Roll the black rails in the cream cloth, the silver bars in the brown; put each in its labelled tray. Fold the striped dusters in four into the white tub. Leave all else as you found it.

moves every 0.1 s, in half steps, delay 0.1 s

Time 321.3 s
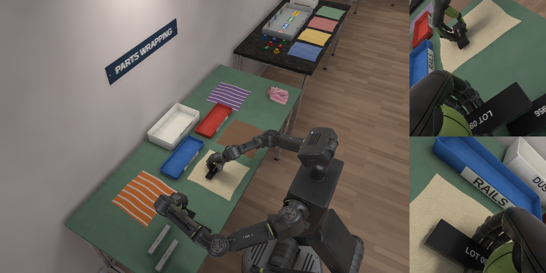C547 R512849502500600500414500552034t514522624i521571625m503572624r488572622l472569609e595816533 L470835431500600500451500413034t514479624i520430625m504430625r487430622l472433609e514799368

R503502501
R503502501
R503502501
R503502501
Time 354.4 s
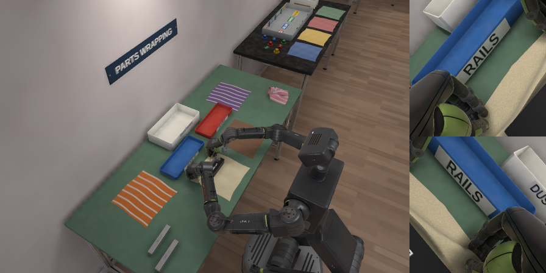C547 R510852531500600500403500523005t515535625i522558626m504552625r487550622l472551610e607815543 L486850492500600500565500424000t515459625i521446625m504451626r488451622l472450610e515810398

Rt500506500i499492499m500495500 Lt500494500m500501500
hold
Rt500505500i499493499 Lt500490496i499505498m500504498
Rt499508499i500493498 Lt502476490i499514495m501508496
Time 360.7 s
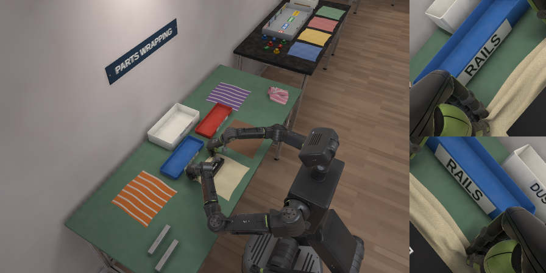C547 R510852531500600500403500523000t516540625i522551626m505548625r487547622l472549609e607815543 L485850493499600502565502424000t515464625i521449626m504451626r487451622l473451609e515811398

Lt500491498i500502499
Lt502481493i499508497m501505497
Lt504468486i498515494m501509495
L501510497t505458478i497520490m501511493
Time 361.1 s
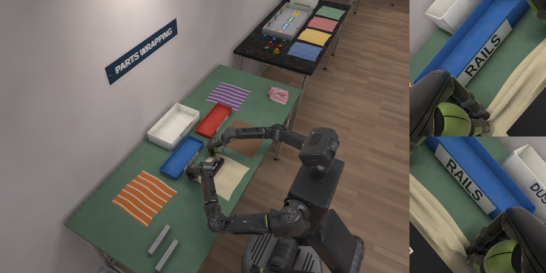C547 R510852531500600500403500523000t516540625i522551626m505548625r487547622l472549609e607815543 L485850493499600502565502424000t514463626i522451625m504452626r488453622l473451609e515811398

hold
Lt506460479
hold
hold
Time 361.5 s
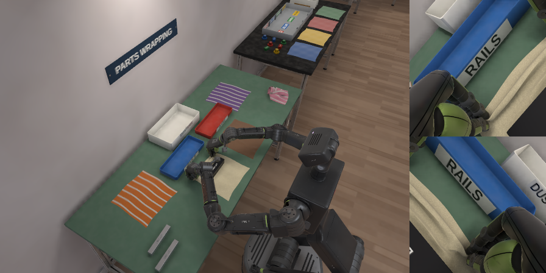C547 R510852531500600500403500523000t516540625i522551626m505548625r487547622l472549609e607815543 L485850493499600502565502424000t515461626i521451625m506451626r488453622l473451609e515811398

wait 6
R503504501500500500500 L502504496498500501500
R503498501501500502500 L502498496499500503500
R504490500503500505500 L503492498503500505500
R508482498504500507500 L505484497504500507500
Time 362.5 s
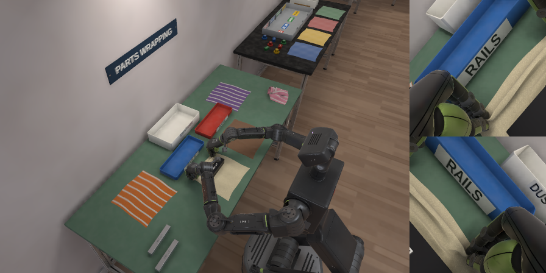C547 R510852531499600501403499523000t516541625i522551626m505547625r487547622l472549609e608815543 L485849493497600502565503424000t514461626i521451625m506451626r488453622l473451609e515811397

R510478496505500509500 L507480493505500509500
R510480496506500510500 L509478495506500510500
R509482495508500514500 L510482494507500512500
R510482494510500513500 L512484493508500514500
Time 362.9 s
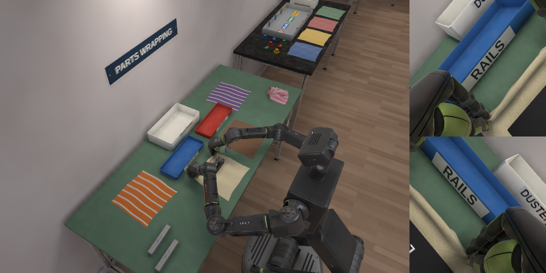C547 R511848531492600505403491523000t516541625i522551626m505547625r487547622l472549609e610815545 L486846492491599506565511424000t515461626i521450625m506451626r488453622l473451609e515811395

R514484492508500514500 L514484492509500515500
R515486491508500514500 L515484491509500515500
R517486490509500515500 L516486488508500514500
R519486489508500514500 L517486490507500512500
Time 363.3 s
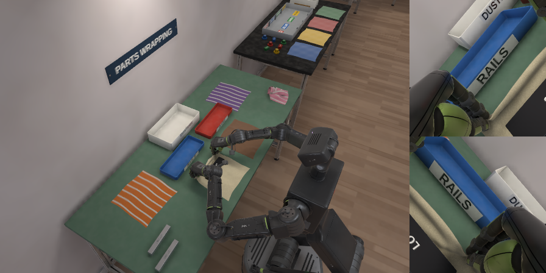C547 R514844529482598512405479522000t516541625i522551626m505547625r487547622l472549609e615817546 L488843490480597513563523426000t514461625i522450625m506451626r488453622l473451609e515813390

R515490491506500510500t504535481 L515488491506500510500
R510492494504500507500 L510492494505500509500
L507496496
R503496498501500502500
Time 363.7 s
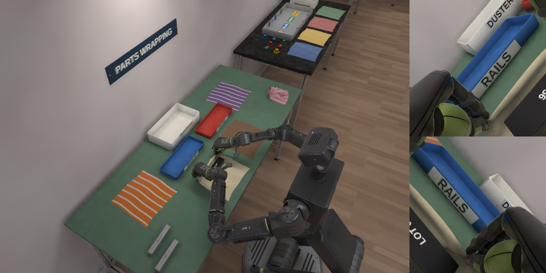C547 R516843528475595516406472521000t516541625i522551626m505547625r487547622l472549609e619819547 L491841489473595517561531427000t514461625i522450626m506451626r488453622l473451609e516815386

Lt505461480
R502498499
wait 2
R505496497502498503500 L503494498502500503500
R509494495505498509500 L507492496504500507500
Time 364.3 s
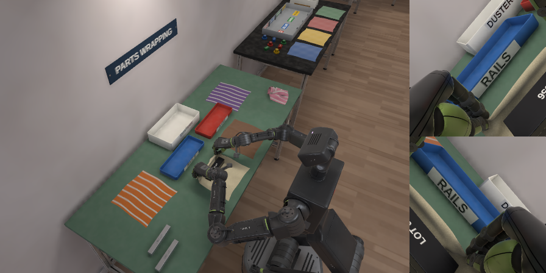C547 R516843528474595516407471521000t516541625i522551626m505547625r487547622l472549609e620819547 L491841489472595517561531427000t515460625i522450626m506451626r488453622l473451609e516815386

R514494492507500512500 L511492491507500512500
R517492490508500514500 L514492489508500514500e504506484
R517492490509500515500 L515494491509500515500
R517496490509500515500 L515494491509500515500
